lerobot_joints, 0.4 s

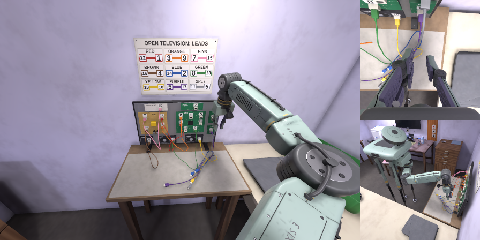R joints 64 111 -76 73 101 -96 11, 797 -242 240, 23 -4 -97, 4 -100 5, 22. Torso joints 602. Base. Head -3 27. Camera 247 -5 561, 89 -5 -45, -5 -100 0
{"j1.pos": 63.8, "j2.pos": 110.7, "j3.pos": -76.2, "j4.pos": 73.1, "j5.pos": 101.2, "j6.pos": -96.0, "j7.pos": 10.9, "grip.pos": 19, "t1.pos": 601.9, "forward.pos": 0.0, "left.pos": 0.0, "turn_left.pos": 0.0, "pan.pos": -3.1, "tilt.pos": 27.0}

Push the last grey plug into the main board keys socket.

{"j1.pos": 75.9, "j2.pos": 100.9, "j3.pos": -68.4, "j4.pos": 90.6, "j5.pos": 106.1, "j6.pos": -92.9, "j7.pos": -11.3, "grip.pos": 19, "t1.pos": 601.6, "forward.pos": 0.0, "left.pos": 0.0, "turn_left.pos": 0.0, "pan.pos": -3.1, "tilt.pos": 27.0}
